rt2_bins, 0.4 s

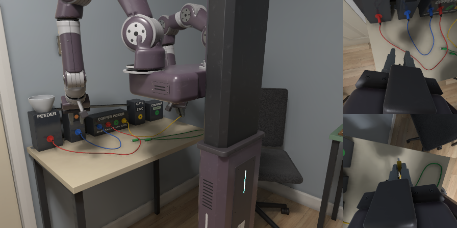R 367 -308 83, 20 -51 -84, -92 -38 1, 12. L 395 274 164, 54 -19 -82, -33 -94 0, 27. Base. Camera -561 684 455, 69 -68 -26, -70 -71 0

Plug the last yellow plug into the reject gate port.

0 155 148 129 129 128 187 255 128 128 128 128 128 128 183 128 128 128
